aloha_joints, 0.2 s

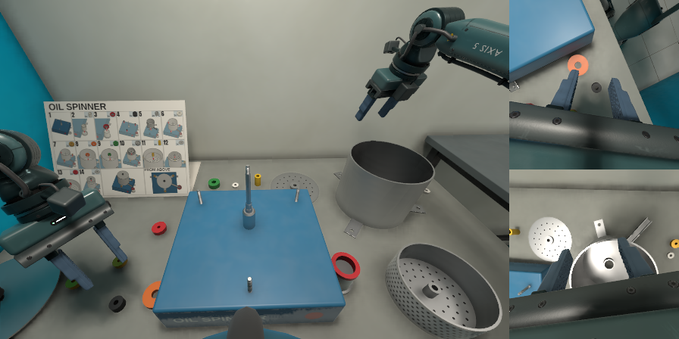R joints 110 42 -101 59 -80 80 2, 638 -339 261, 33 8 -94, 25 -97 1, 65. L joints 96 77 -92 128 -63 86 -78, 291 240 152, -24 -33 -91, -78 62 -1, 44. Torso joints 266. Base. Head -2 38. Camera 115 -3 486, 79 -3 -62, -3 -100 0
[1.667, 1.350, -1.598, 2.237, -1.105, 1.509, -1.359, 0.40, 1.919, 0.731, -1.757, 1.028, -1.393, 1.397, 0.033, 0.59, 0.266, 0.000, 0.000, 0.000, -0.034, 0.665]

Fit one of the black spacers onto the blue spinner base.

[1.584, 1.390, -1.639, 2.210, -1.201, 1.502, -1.542, 0.40, 1.919, 0.730, -1.758, 1.026, -1.393, 1.397, 0.033, 0.59, 0.266, 0.000, 0.000, 0.000, -0.033, 0.665]
